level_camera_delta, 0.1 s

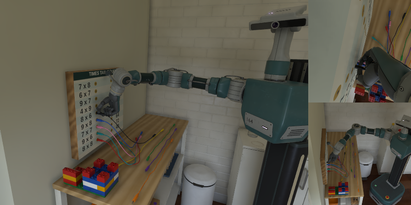R -256 293 817, -69 61 -38, 27 71 66, 1, tips 15 34 107, 19 55 108, 6 45 63, -10 43 56, -22 42 51. Base. Camera 511, 1 26 97, 100 -5 0

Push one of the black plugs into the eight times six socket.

R501500499500500500502t500499500i500501500m500500500r500500500l500500500
